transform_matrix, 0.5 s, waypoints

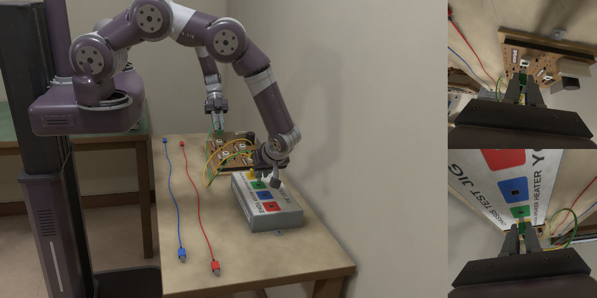R 491 -162 113, 0 62 -78, -100 -2 -1, 17. L 444 262 95, 1 -63 -78, 100 1 1, 17. Base. Camera 170 -1017 605, 21 88 -42, 98 -21 4
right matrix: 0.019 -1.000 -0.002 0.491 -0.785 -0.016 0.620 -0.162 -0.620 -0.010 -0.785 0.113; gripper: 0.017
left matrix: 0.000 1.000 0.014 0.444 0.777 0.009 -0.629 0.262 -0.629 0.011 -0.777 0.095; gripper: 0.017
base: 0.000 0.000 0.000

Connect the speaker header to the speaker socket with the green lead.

right matrix: 0.017 -1.000 0.008 0.491 -0.783 -0.008 0.622 -0.162 -0.622 -0.017 -0.783 0.103; gripper: 0.000
left matrix: -0.008 1.000 0.019 0.446 0.777 0.018 -0.629 0.260 -0.630 0.010 -0.777 0.084; gripper: 0.000
